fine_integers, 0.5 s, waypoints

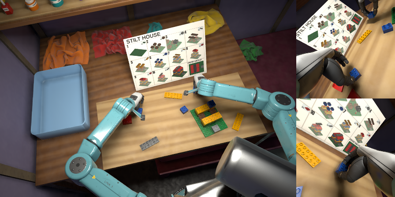R 637 -81 847, 1 0 -100, 97 -26 1, 25, tips 15 27 124, 22 67 125, 5 67 125. L 602 235 851, 0 0 -100, -89 46 0, 47, tips 15 -16 124, 24 -78 125, 7 -77 125. Base. Camera 114 217 1851, 46 -4 -89, -20 -98 -7
63660,-8104,84692,24889,19086,50,2499,1510,2673,12393,2247,6656,12537,534,6687,12476,60198,23474,85093,-16305,26848,-51,4661,1522,-1587,12421,2372,-7759,12501,666,-7736,12526,0,0,0

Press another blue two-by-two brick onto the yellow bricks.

52971,-6459,87762,20507,23735,-42,1015,1919,6421,10694,2051,4519,11732,512,4887,11676,60197,23481,85087,-16307,26844,-43,4709,1519,-1600,12422,2369,-7766,12498,662,-7743,12522,-6,71,3
